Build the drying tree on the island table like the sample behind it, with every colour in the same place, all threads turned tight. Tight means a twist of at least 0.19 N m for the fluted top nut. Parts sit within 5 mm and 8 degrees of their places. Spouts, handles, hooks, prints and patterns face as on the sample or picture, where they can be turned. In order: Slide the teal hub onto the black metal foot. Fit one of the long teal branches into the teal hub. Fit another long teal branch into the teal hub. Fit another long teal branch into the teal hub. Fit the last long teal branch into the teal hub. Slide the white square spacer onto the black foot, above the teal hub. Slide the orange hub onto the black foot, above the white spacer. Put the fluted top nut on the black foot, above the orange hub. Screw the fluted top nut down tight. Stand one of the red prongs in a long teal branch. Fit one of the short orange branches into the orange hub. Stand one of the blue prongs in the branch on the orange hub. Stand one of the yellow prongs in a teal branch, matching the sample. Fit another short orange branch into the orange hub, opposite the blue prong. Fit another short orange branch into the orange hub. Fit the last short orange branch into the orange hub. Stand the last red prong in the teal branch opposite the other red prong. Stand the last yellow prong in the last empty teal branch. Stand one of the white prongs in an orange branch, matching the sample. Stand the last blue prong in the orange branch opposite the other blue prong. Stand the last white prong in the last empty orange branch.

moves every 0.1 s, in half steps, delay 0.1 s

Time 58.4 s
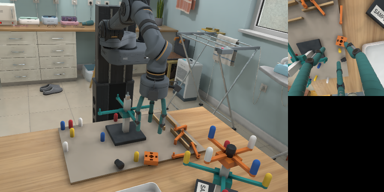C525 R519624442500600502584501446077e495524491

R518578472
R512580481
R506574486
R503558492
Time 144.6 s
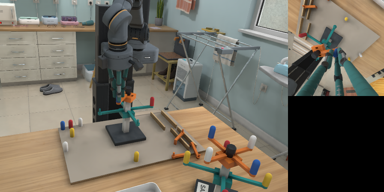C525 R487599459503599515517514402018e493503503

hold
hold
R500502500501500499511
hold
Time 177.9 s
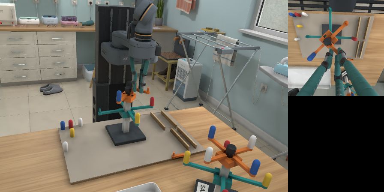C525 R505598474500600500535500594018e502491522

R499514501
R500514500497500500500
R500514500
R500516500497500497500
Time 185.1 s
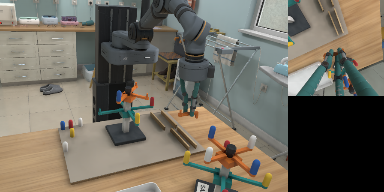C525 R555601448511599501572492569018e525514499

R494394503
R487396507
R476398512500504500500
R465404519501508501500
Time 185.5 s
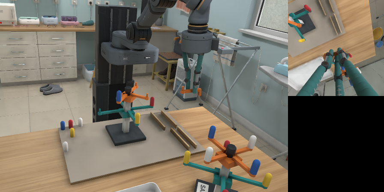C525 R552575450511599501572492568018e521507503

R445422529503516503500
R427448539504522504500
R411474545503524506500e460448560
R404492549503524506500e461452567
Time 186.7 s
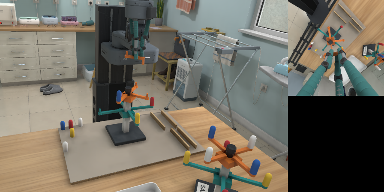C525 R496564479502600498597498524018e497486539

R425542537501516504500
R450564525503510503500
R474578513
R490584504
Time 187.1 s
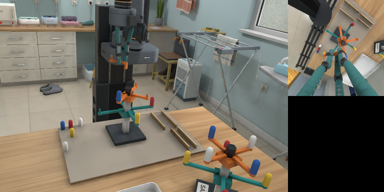C525 R484574485501600499599499516018e494485541

R497584500499500501500
R499582501
R500566500
R500548500
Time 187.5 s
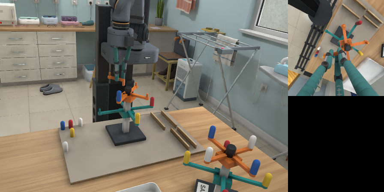C525 R483594485500600500599500516018e493487533

R500524500
R500506500
hold
hold
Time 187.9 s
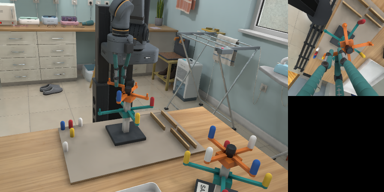C525 R483597485500600499599500516018e493487531

R504508499
R504516499
R504516499
R501514499
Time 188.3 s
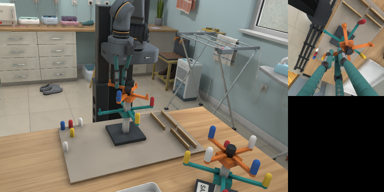C525 R484600485500600499599500516018e493488529

R500514500501500501500
R500520500503498503500
R500528500
R500536500504500504500
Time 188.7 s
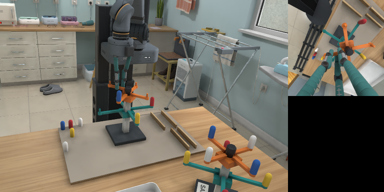C525 R484602485500600498599500516018e493488528

R500532500
R501524501
R501510501501500501500
R501500501
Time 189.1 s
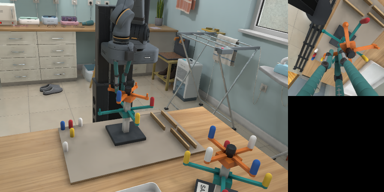C525 R484604485499600499599501516018e493489526

R501498501
R501498501500500500500
hold
hold
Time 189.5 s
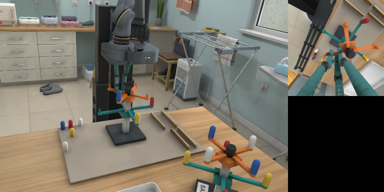C525 R484604484499600499599501516018e493489526

R500498500500500500510
R500498500500500500508
hold
hold
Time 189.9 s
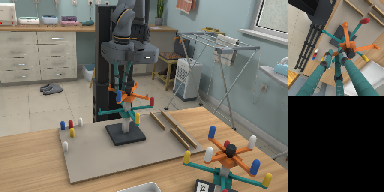C525 R484604485499600499599501516026e493489526

R500490500
R500472500
R489452500
R470440501
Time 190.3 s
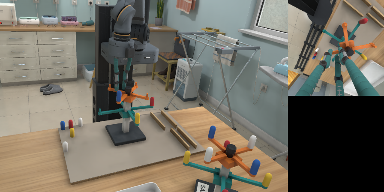C525 R483598485499600499599501516026e493488530

R443450498501498499500
R415478497501494499500
R398506497501490499500
R398524497500490500500
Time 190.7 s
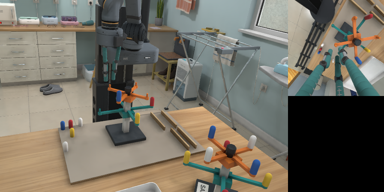C525 R467592484500600500598500520026e485487531

R402536499500490500500
R407546500500490500500
R414558499499490501503
R422568499499490501500
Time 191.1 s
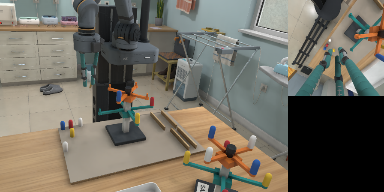C525 R448601484500600500596500527026e474489524

R436574500499492501500
R452578499499496501500
R463580499
R473580498
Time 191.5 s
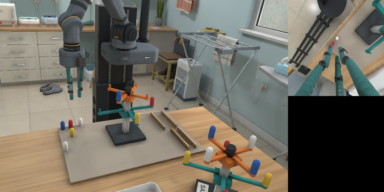C525 R435617484501600500595499531029e459496514

R482580498499500501500
R489582500
R493574501
R497558500
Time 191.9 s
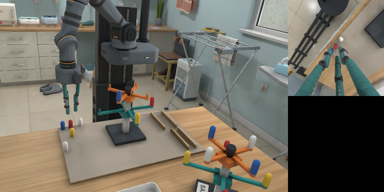C525 R431635484501600500595500532029e448507505

R500534500
R500514500
hold
hold
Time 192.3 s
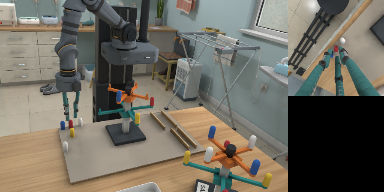C525 R431642484500600499595500531029e445514501

R501518499
R501536499e493532487
R501544499e496540487
R500538500e492530488
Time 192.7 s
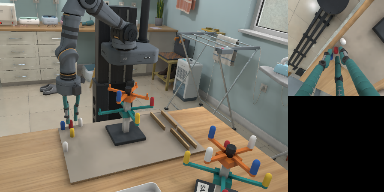C525 R431648483500600500595500532029e444519499

R500522500
hold
hold
R501500501500500500480
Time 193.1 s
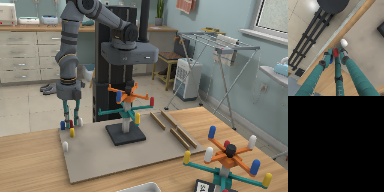C525 R431651483500600499595500531029e443521498

R500500500
hold
hold
hold
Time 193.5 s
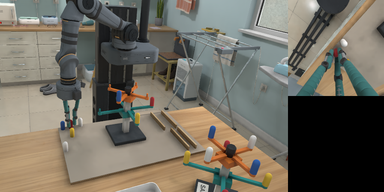C525 R431651483500600499595500531018e443521498

hold
hold
hold
R500498500
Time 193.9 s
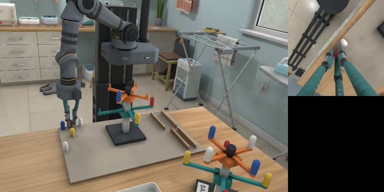C525 R431651483500600499595500531017e443521498

R500482500
R503462500
R509436497
R516418493500502500500
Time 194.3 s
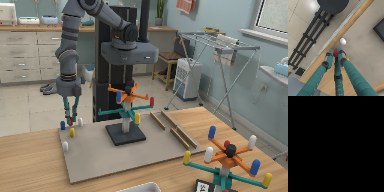C525 R431645483500600499595500531017e444518499

R529412487501504499500
R543416481
R557424473501502499500
R569434468501504499500
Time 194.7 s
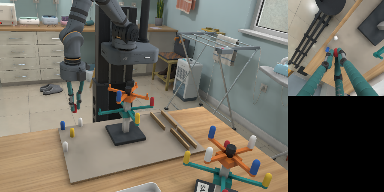C525 R438626480500600499596500529017e455504506

R578446463
R582456461500504500500
R582460461
R578464463
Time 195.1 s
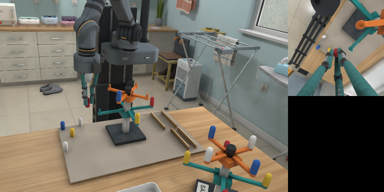C525 R455615472500600499596500527017e470498509

R560476471500502497500
R540488481
R519496491
hold
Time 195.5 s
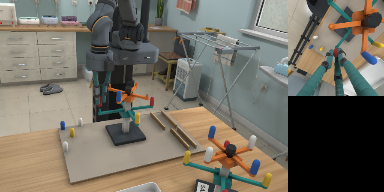C525 R467610467501600500597500526017e480497509

hold
hold
R497512500499500499500
R497522500
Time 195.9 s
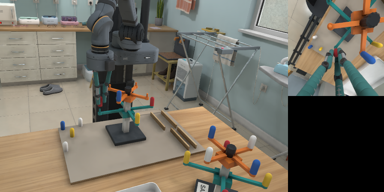C525 R467610467501600499597499526017e479497509

R497522500499500499500
R497518500500500497500
R497516500502500493500
R494516500503500489500
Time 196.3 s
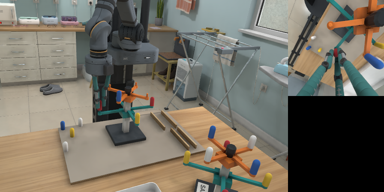C525 R467615467504600499597496526017e476499506

R494520497505500487500
R496522498505500487500
R500522500
R501524501501500499500
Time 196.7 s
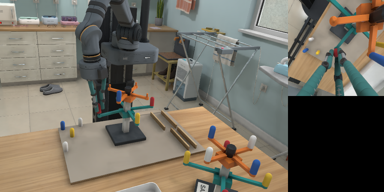C525 R466619466512599502596487525017e471503502

R503522503
R501518501
R503506503498500507500
R506494503495500513500
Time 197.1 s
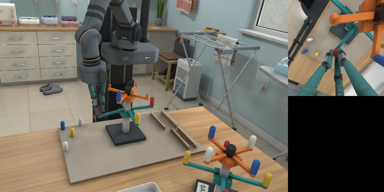C525 R466621466512599503596488525017e470504501

R508488503492500518500
R508486503492500518500
R507484504495500515500
R506486503495500513500
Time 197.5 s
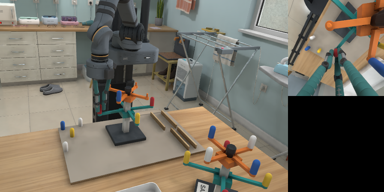C525 R467618467498600496597503525017e480499506

R503494500498498504500
R499502499502498496500
R499504499503500494500
hold
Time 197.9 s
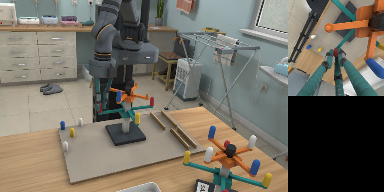C525 R467618467498600496597503526017e480499507

hold
hold
R500500500
R500500500500500500512
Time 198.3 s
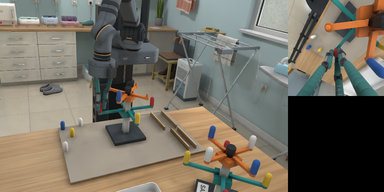C525 R467618467498600496597503526017e480499506

hold
hold
hold
hold
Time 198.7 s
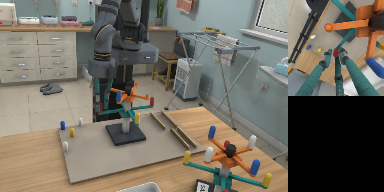C525 R467618467498600496597503526029e480499507

hold
R500490500
R499472501
R499454501
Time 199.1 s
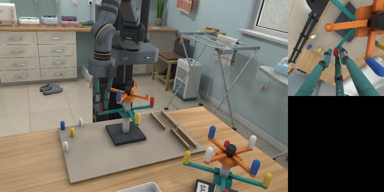C525 R467615467498600496597503526029e481498508

R497440500
R483450499501502499500
R459482500501506499500
R434514499501510499500
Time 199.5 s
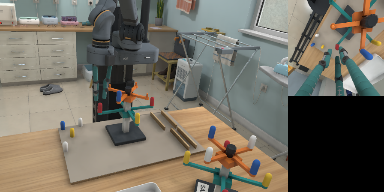C525 R463605467498600496597503524029e479494513

R415538500503514497500
R409550500503516497500
R408556502503518497500
R426564501501514499500
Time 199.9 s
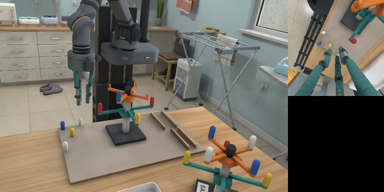C525 R444615467500600499599500512029e464501506

R453576500500508500500
R479582501
R493584501
R500576500
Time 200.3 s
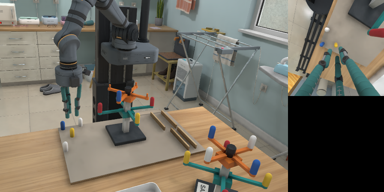C525 R437631467500600500600500509029e456509500

R501558499
R501536499
hold
hold
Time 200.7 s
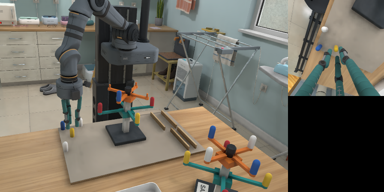C525 R437642467500600499600500509029e453518494

hold
R500500500
R500510500
R500528500500502500500
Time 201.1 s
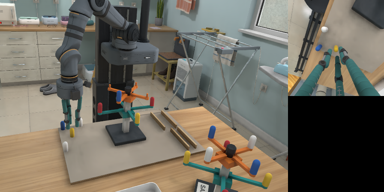C525 R437642467500600499600500509029e453518494

R500540500
R501542501
R501532501
hold
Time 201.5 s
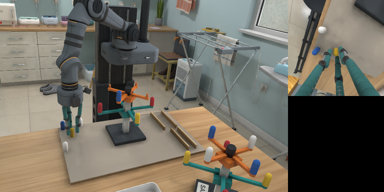C525 R437651467500600499600500508029e451525491

hold
hold
R500500500500500500480
hold
